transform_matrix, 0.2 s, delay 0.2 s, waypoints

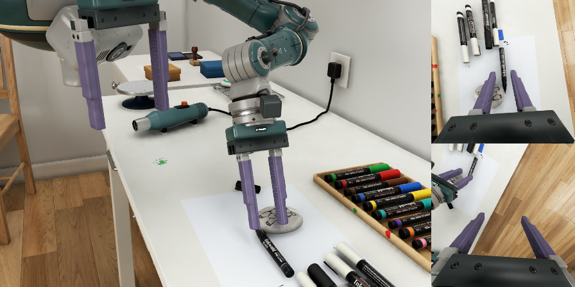R 343 43 227, 2 4 -100, 40 -92 -3, 80. L 363 224 48, 44 -2 -90, -4 -100 0, 32. Camera 856 -41 390, -87 33 -38, 35 94 0
right matrix: 0.918 0.396 0.022 0.343 0.395 -0.918 0.038 0.043 0.035 -0.026 -0.999 0.227; gripper: 0.080
left matrix: 0.896 -0.039 0.443 0.363 -0.036 -0.999 -0.016 0.224 0.444 -0.001 -0.896 0.048; gripper: 0.032

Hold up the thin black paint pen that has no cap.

right matrix: 0.918 0.396 0.022 0.343 0.395 -0.918 0.038 0.043 0.035 -0.027 -0.999 0.227
left matrix: 0.895 -0.041 0.444 0.365 -0.037 -0.999 -0.016 0.224 0.445 -0.002 -0.896 0.042
